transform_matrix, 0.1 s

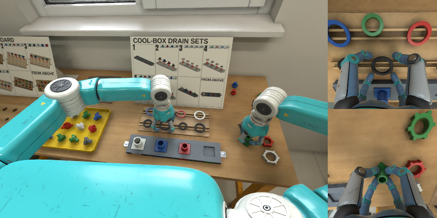R 378 -390 23, 1 0 -100, -82 -57 -1, 22, tips 0 -18 123, 18 0 122, 0 17 123, -17 0 122. L 433 -68 21, 0 0 -100, 65 -76 0, 61, tips 0 37 123, 37 0 123, 0 -37 123, -37 0 123. Base. Camera 33 -142 630, 62 11 -78, 8 -99 -8
right matrix: 0.566 -0.824 0.008 0.378 -0.824 -0.566 -0.002 -0.390 0.006 -0.006 -1.000 0.023; gripper: 0.022; thumb: 0.000 -0.018 0.123; index: 0.018 0.000 0.122; middle: 0.000 0.017 0.123; ring: -0.017 0.000 0.122
left matrix: 0.763 0.646 0.001 0.433 0.646 -0.763 0.001 -0.068 0.001 0.000 -1.000 0.021; gripper: 0.061; thumb: 0.000 0.037 0.123; index: 0.037 0.000 0.123; middle: 0.000 -0.037 0.123; ring: -0.037 0.000 0.123
base: 0.000 0.000 0.000

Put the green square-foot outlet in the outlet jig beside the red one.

right matrix: 0.568 -0.823 0.008 0.378 -0.823 -0.568 -0.002 -0.391 0.007 -0.005 -1.000 0.023; gripper: 0.011; thumb: 0.000 -0.011 0.120; index: 0.009 0.000 0.118; middle: 0.000 0.008 0.119; ring: -0.008 0.000 0.118
left middle: 0.000 -0.038 0.123
